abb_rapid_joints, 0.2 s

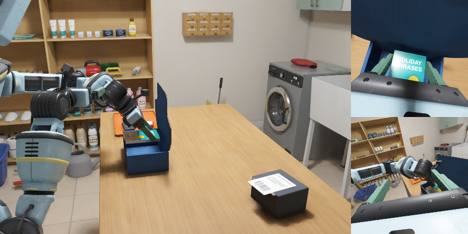R joints 65 20 -28 133 -115 59 2, 420 14 314, 31 95 -7, 95 -31 2, 110. L joints 101 29 -79 95 -134 80 66, 640 124 105, 61 0 -80, 1 -100 0, 84. Torso joints 437. Base. Camera 510 -982 573, 19 92 -34, 98 -20 0
T_ROB_R: MoveAbsJ [64.6,20.3,-27.5,133.2,-114.6,59.4,1.6], vmax, fine, tool0;
T_ROB_R: g_MoveTo 110.0;
T_ROB_L: MoveAbsJ [101.5,28.8,-79.4,94.7,-133.7,79.7,66.4], vmax, fine, tool0;
T_ROB_L: g_MoveTo 84.3;
Set_torso [437.1];
Set_base [0.0,0.0,0.0];

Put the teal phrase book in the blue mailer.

T_ROB_L: MoveAbsJ [100.0,28.4,-79.9,92.5,-135.0,77.5,65.7], vmax, fine, tool0;
T_ROB_L: g_MoveTo 74.6;
Set_base [0.1,-0.3,0.0];
